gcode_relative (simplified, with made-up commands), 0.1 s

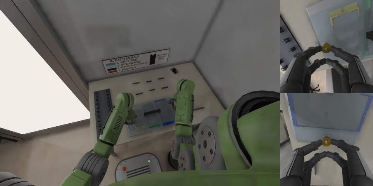R 401 -371 49, 1 -8 -100, 99 11 0, 18, tips 17 -16 146, 18 18 146, -18 5 142, -18 -5 142. L 383 -16 50, -6 3 -100, -34 -94 0, 17, tips 20 16 146, 18 -18 146, -18 -5 142, -18 5 141. Base. Head -15 58. Camera 99 -19 838, 51 -14 -85, -26 -97 0

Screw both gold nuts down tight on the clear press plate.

T1 G91 G1 X0.0 Y0.0 Z0.0 A0.0 B0.0 C0.0 S1.4
T2 G91 G1 X0.0 Y0.0 Z0.0 A0.0 B0.0 C-0.3 S2.2
